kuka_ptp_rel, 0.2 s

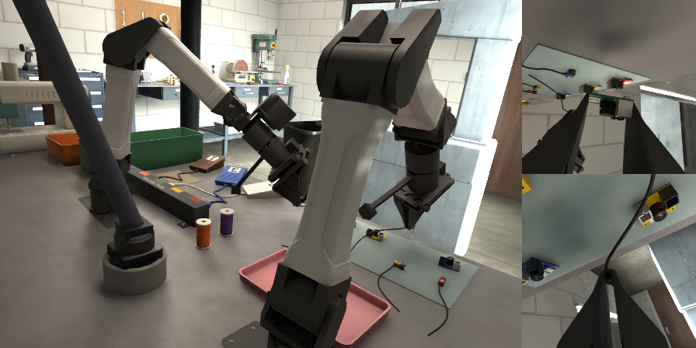R joints 7 14 107 25 91 17, 484 -235 63, 57 6 -82, 13 98 16, 8. L joints 43 10 120 1 87 -13, 389 -6 61, 52 -56 -65, 80 59 13, 37. Camera -216 -507 367, 66 68 -31, 73 -67 8

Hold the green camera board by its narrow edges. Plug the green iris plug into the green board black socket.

R: PTP_REL {A1 1.54, A2 2.41, A3 -10.07, A4 11.15, A5 -6.06, A6 8.47}
R: GRIP(0.0)
L: PTP_REL {A1 -1.14, A2 -4.88, A3 2.10, A4 -1.11, A5 0.53, A6 -6.60}
L: GRIP(26.9)
